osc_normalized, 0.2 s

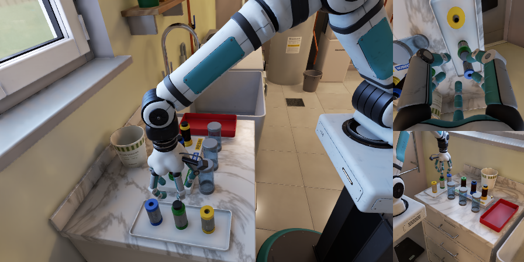R 620 150 161, 0 0 -100, 97 25 0, 61, tips 0 -38 146, 36 -12 146, 23 31 146, -23 31 146, -36 -12 146. Base. Camera 479 557 650, 12 -80 -59, -99 -9 -8

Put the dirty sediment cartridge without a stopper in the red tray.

[0.056, -0.211, 0.033, 0.001, 0.000, 0.087, 0.22, 0.000, 0.000, 0.000, 0.000, 0.000, 0.000, 0.000, 0.000, 0.000, 0.000, 0.000, 0.000, 0.000, 0.000, 0.000, 0.000, 0.000, 0.000]
